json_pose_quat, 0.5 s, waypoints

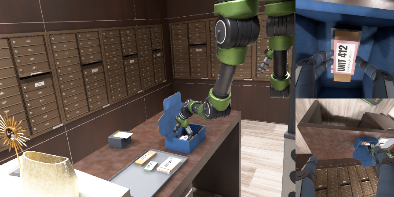R 315 -568 412, 45 34 -83, -46 88 11, 126, tips 0 -75 146, 12 74 147, -12 74 147. L 572 -42 51, 0 0 -100, 98 21 0, 46, tips 0 31 145, 12 -31 147, -12 -31 147. Base. Camera -342 1051 723, 72 -65 -26, -69 -72 -10
{"right": {"position": [0.315, -0.568, 0.412], "rotation": [0.270, -0.211, 0.932, 0.119], "gripper": 0.126, "thumb": [0.000, -0.075, 0.146], "index": [0.012, 0.074, 0.147], "middle": [-0.012, 0.074, 0.147]}, "left": {"position": [0.572, -0.042, 0.051], "rotation": [0.000, -0.629, -0.777, -0.001], "gripper": 0.046, "thumb": [0.000, 0.031, 0.145], "index": [0.012, -0.031, 0.147], "middle": [-0.012, -0.031, 0.147]}, "base": [0.000, 0.000, 0.000]}

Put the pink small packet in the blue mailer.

{"left": {"position": [0.571, -0.040, 0.086], "gripper": 0.056, "thumb": [0.000, 0.036, 0.145], "index": [0.012, -0.037, 0.147], "middle": [-0.012, -0.037, 0.147]}}
